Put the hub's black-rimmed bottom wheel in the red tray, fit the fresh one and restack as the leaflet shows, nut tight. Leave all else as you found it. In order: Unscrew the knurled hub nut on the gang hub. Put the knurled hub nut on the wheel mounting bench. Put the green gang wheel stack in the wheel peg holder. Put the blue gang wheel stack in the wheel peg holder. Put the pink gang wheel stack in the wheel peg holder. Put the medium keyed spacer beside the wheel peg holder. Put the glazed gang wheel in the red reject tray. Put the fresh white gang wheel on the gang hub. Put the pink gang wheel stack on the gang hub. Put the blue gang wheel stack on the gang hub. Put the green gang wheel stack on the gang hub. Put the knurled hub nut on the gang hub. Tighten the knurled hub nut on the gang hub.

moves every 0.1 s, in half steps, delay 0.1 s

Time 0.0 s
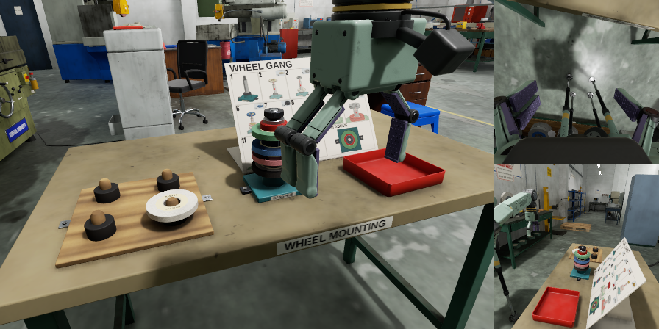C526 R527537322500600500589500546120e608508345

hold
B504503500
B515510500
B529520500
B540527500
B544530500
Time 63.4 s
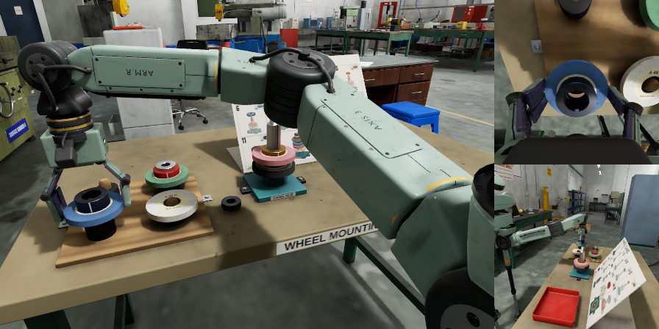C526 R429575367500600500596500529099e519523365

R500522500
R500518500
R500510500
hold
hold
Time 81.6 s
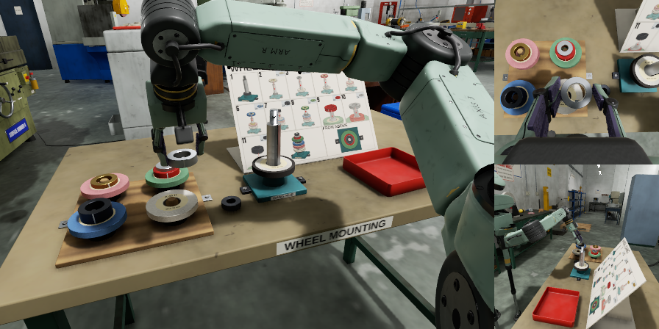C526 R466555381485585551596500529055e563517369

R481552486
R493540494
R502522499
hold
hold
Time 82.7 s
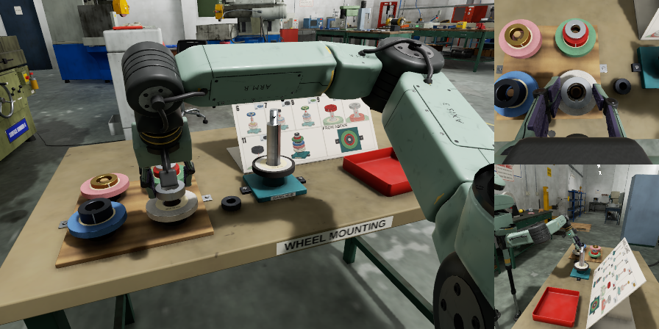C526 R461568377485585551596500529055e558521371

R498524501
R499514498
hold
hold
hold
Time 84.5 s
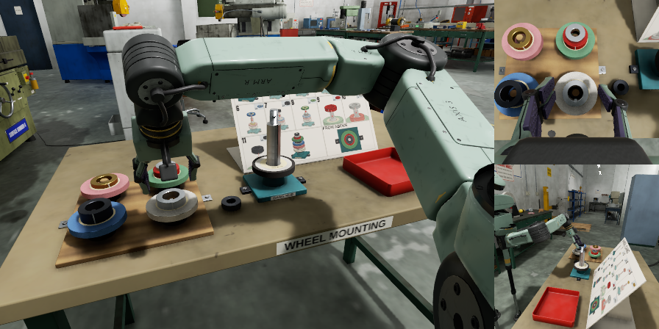C526 R462563378484585551596500530078e558520370

R563426543505500502500
R575434552
R578434555505500502500
R579438556507500501500
R579442556507502501500e571504478
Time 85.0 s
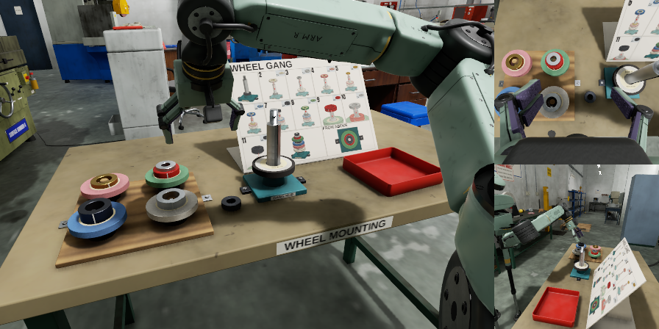C526 R479544390482582554595501530112e575516366

R584450559507502501500e569514478
R587458560507500501500
R588474563507500501500
R588486563507502501500
R578506555507502501500
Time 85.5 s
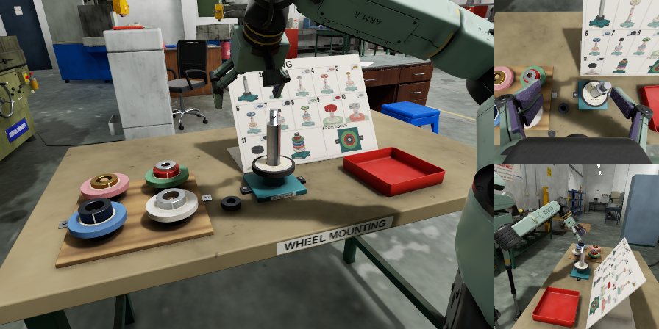C526 R501534405481579559595500530112e594520359

R563524543
R539554527
R519578514502500499500e529552497
R506594504e522556500
R500602500e518558501
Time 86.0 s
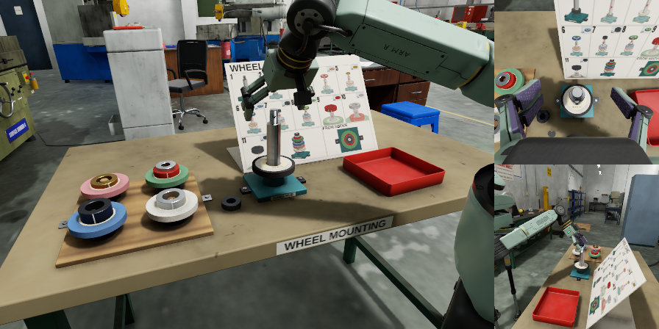C526 R513546413481577561595500530112e606530355

R500604500
R499602498
R499588498
R499570498
R500550500
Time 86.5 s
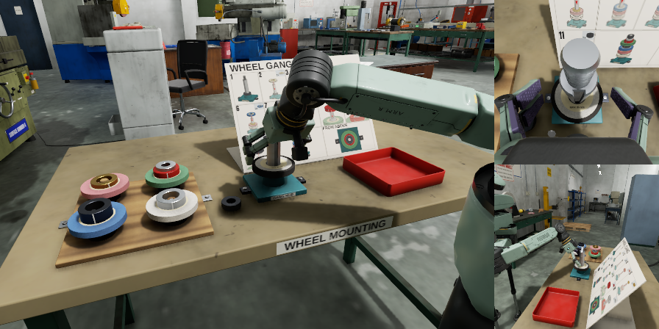C526 R513570413481576562596500530112e610543355

R500538500
R500520500
hold
R502500499
hold
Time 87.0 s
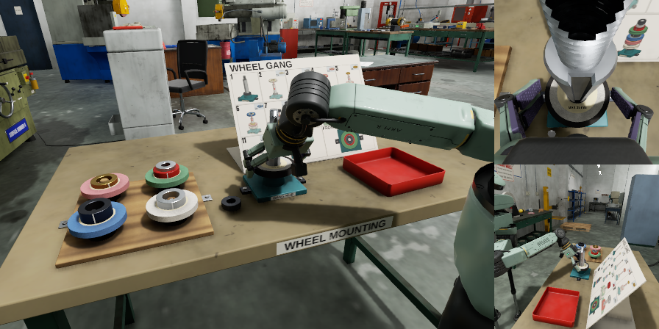C526 R513577413481576562595500530112e611547354

R500500500
hold
hold
R500500500500500500478
hold
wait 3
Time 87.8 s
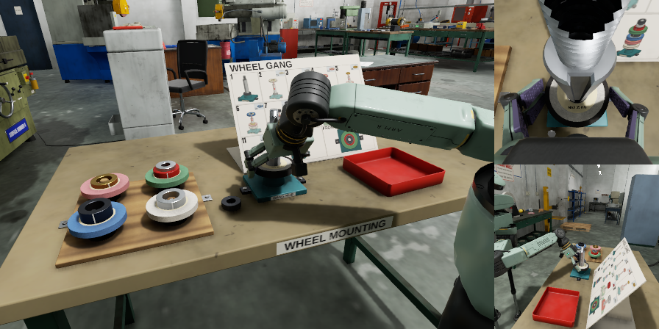C526 R513577413481576562595500530102e611547354

hold
hold
hold
hold
hold
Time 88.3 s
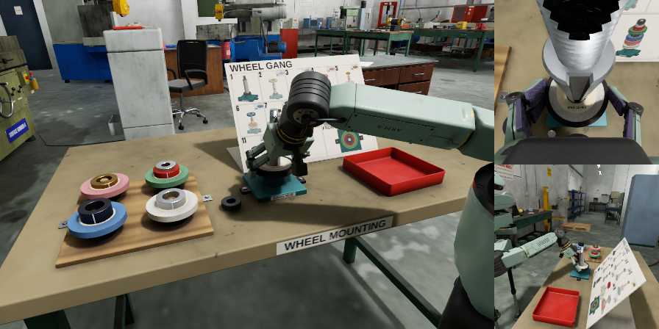C526 R513577413481576562596500530099e611547354

R500482500
R500462500e494484502
R500434500e491470504
R500418500e489462505
R500408500
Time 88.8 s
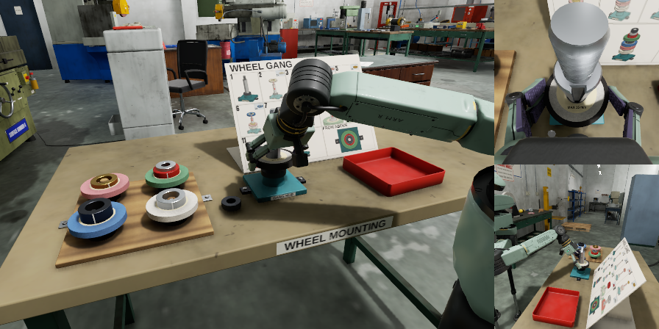C526 R513570413481577561595500530099e610544355

R500406500
R500406500
R500404500
R504410500500502500500
R513418501500504500500e490462496
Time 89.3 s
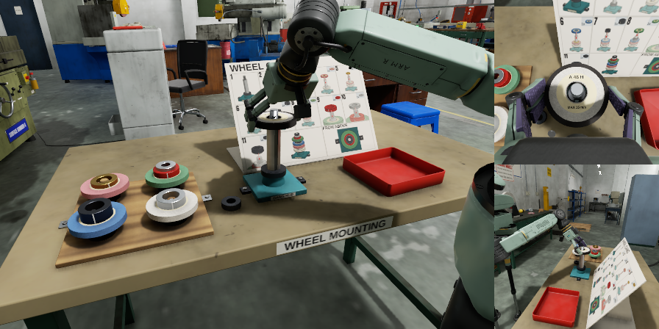C526 R513547413481577561595500530099e607531355

R537442506498508501500
R561466512496512502500
R587488517496518500500
R600502518493522499500
R609516518493524499500
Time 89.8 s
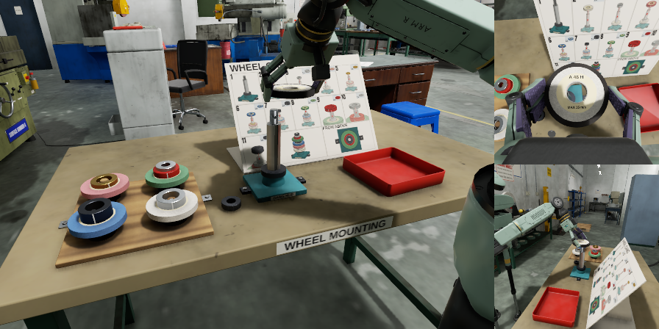C526 R525534414486578561598501522099e610526351

R607528519493524499500e546526464
R604540518493522499500
R602546517493522499500
R597548517494522500500
R599550516494522500500
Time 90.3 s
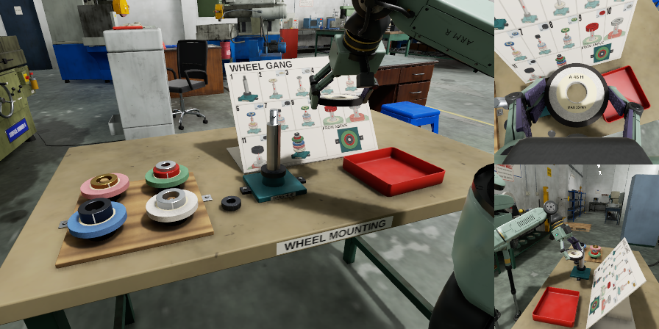C526 R552541419498582557600501502099e621532341

R595550515493520499500
R597552515493520499500
R592550514493520499500e522530474
R585544513494520500500e519532477
R565534510496516500500e514520481
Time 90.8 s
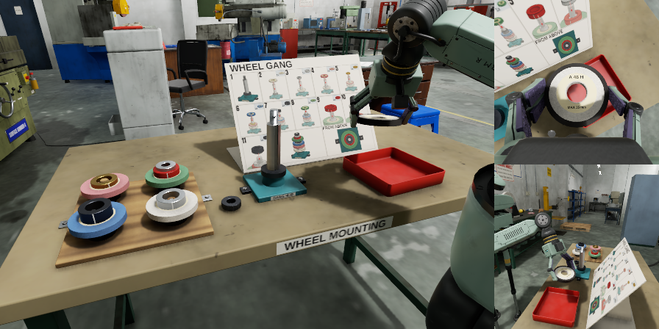C526 R576555423508585552599501484099e629540332

R543522506497510499500e508510488
R522510502
hold
hold
R498498501
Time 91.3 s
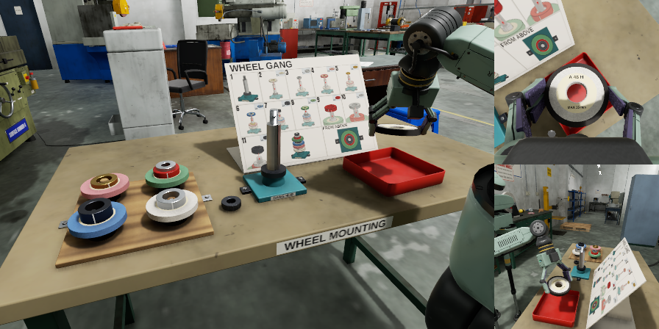C526 R587560424512586549597500476099e631544329

hold
hold
hold
R499512498490500502500
R501528497483500505500
R501544497473500507500
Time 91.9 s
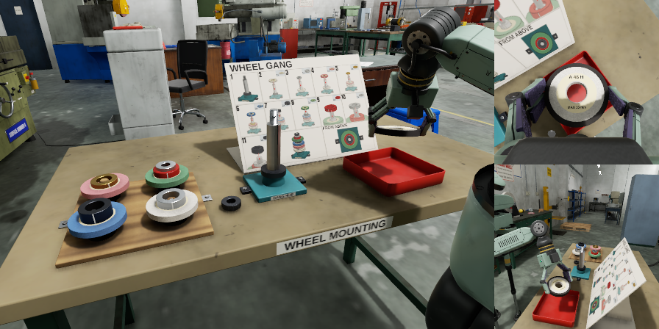C526 R587562424511589545597500476099e631543330

R501554497468500506500e487494521
R501562497472500505500e489486515
R503568497478502505500e495504509
R501562497e501520502
R499550498
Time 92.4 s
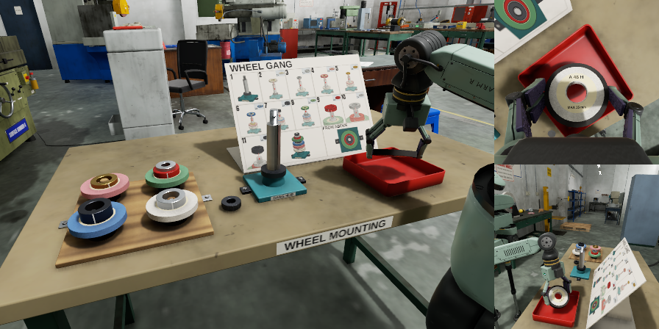C526 R587577423506597524597500475099e628543334

R500534500500500500500
R500528500
R500524500
R499522498
R500514500
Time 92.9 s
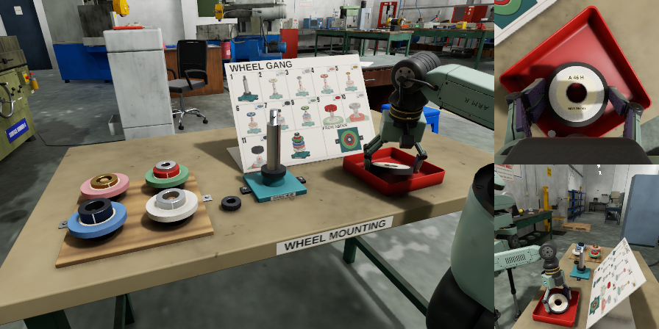C526 R587586423506597524597500475099e629548334

hold
hold
hold
R500502500498500501510
R500502500498500501508
hold
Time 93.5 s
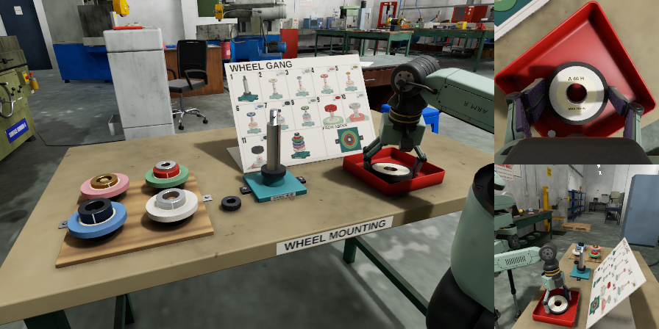C526 R587587423506597523597500475102e629549334

hold
hold
hold
R500480500
R500458500
R500428500
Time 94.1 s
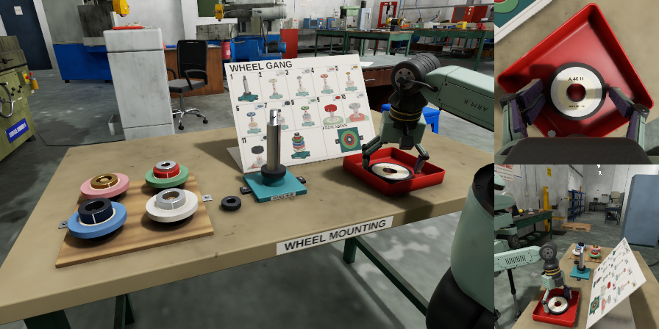C526 R587585423506597523597500475107e629548334

R500406500500500500505
R493396499502498499500e488432503
R483398494e486420497
R456414483504496500500e486432497
R431432474507492501500
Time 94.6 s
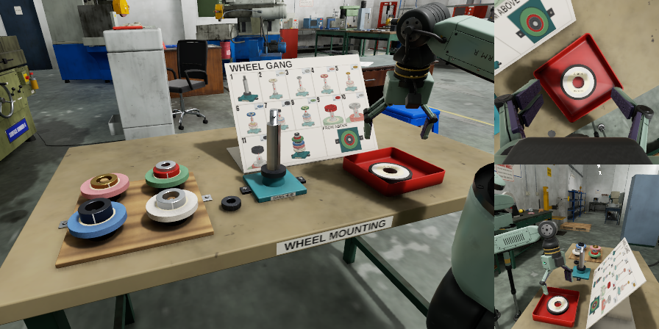C526 R585561423506597524597500476112e626534335

R414446468509488501500
R406450465509488501500
R403452464509488501500
R403454464509488501500
R401452463511488500500
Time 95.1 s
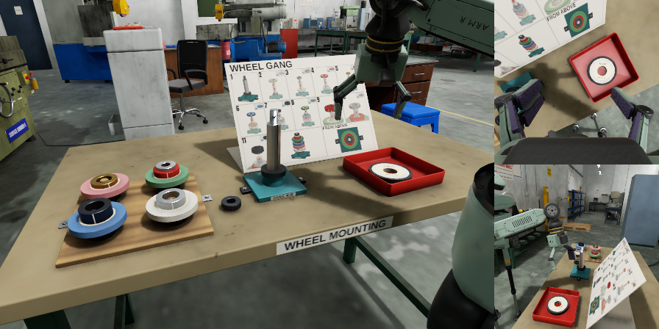C526 R562547414503594533599502486112e622524336

R401454463511488500500
R401460463510488503500
R398466462510486503500e460478529
R396476462509486501500e455488538
R391484460511486500500e449486540
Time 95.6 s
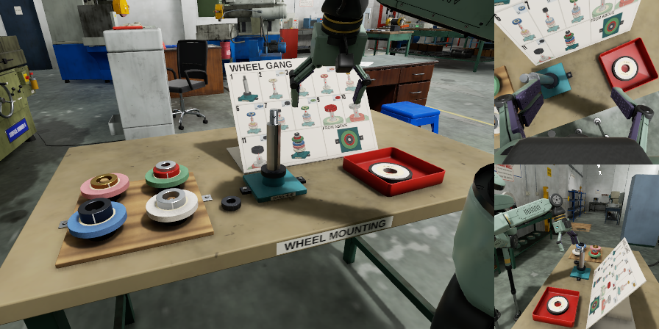C526 R536537405498591542600503498112e614516342

R391492460512488502500
R393498459512486502500
R395506459512486502500
R393514459512486502500e435490537
R394524461512486502500e430498541
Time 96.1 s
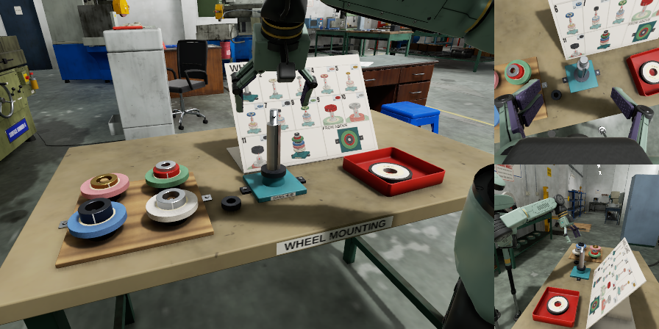C526 R508536395493586550600503509112e600510351

R396538462509486501500e425516550
R404550466509488501500e426528552
R408560464509488501500e426526545
R413564466510488503500
R410566465510488503500
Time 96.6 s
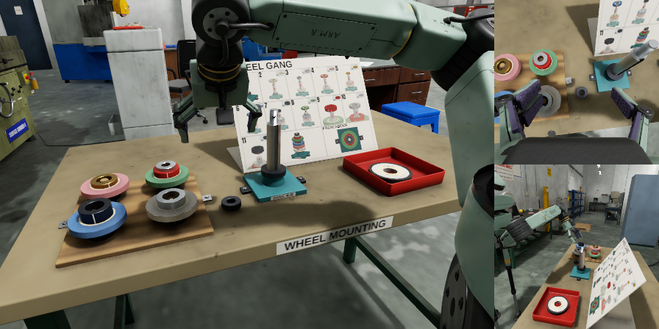C526 R483548386488582556598501520112e581513363

R411568467509488501500e418526531
R418566469509490501500e415546535
R433578473507490501500e428552529
R454584482505494502500
R477582490503496501500
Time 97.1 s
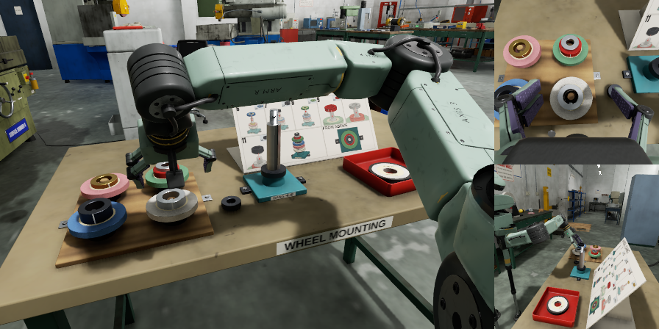C526 R463566378482577561596500528112e560520370

R492570497
R500552500
R503538501
R500520500
hold
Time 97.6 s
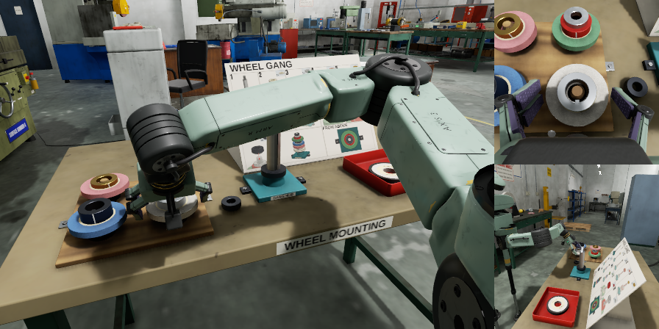C526 R461581378481577561596500529112e556527373

R500500500
hold
hold
hold
R500500500500500500478
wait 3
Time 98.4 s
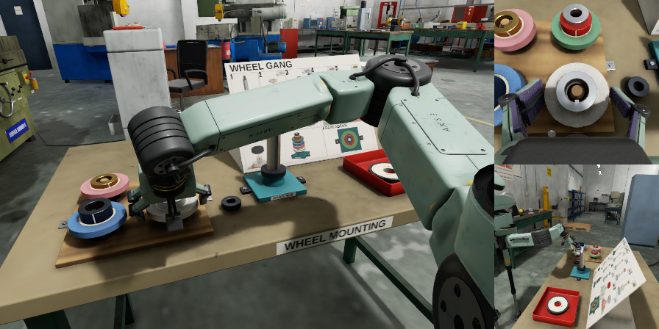C526 R461581378481577561596500529104e557527373

hold
hold
hold
hold
hold
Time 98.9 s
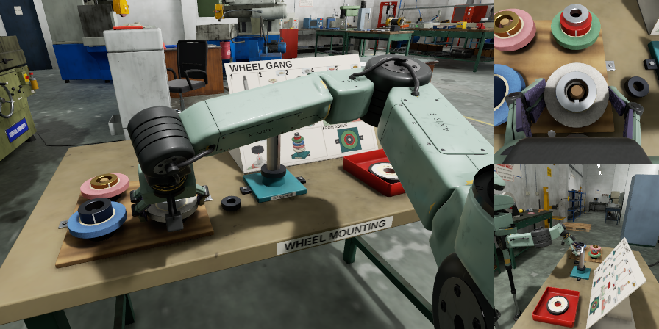C526 R461581378481577561596500529099e556527373

hold
R500482500
R500460500
R503430501e508476493
R509414505
R525408518
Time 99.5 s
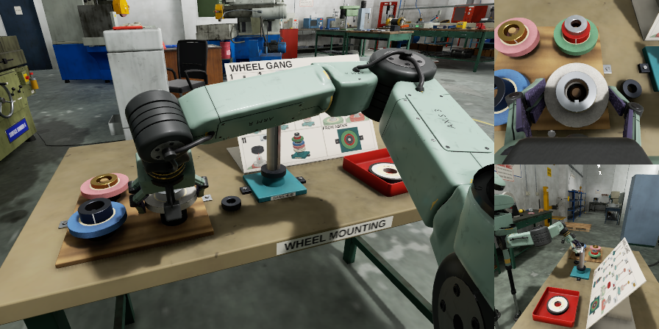C526 R461574378481577561596500529099e557524372

R545410531
R562418542
R568426546e577492482
R572430550e574498481
R572430550e572498480
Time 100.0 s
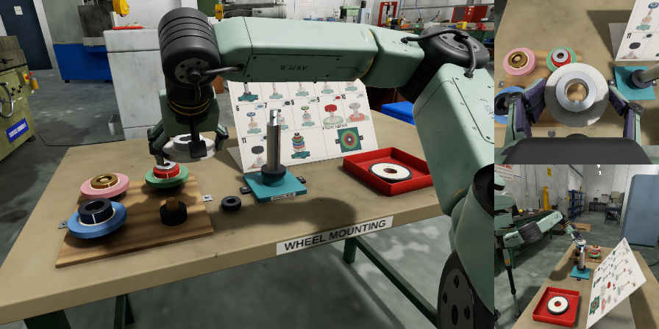C526 R473552386481577561595500530099e572518368

R576430553
R580436554
R584450557
R589460561
R589476561
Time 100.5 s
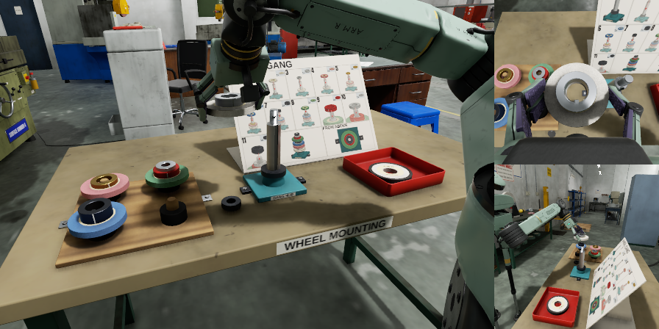C526 R493537399481577561595500530099e590519361

R584492557e556534479
R569506548
R548518532
R524528516
R509532505
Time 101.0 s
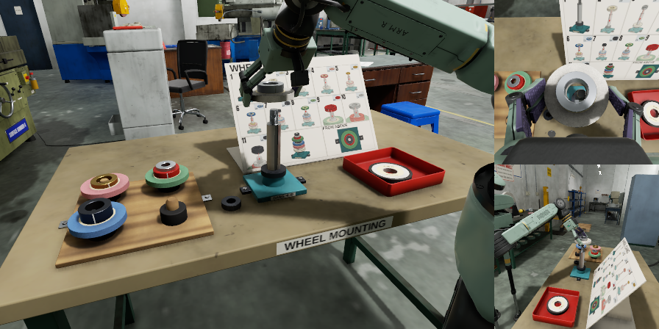C526 R512535412481577561596500529099e604526356

R502522499
hold
hold
hold
hold
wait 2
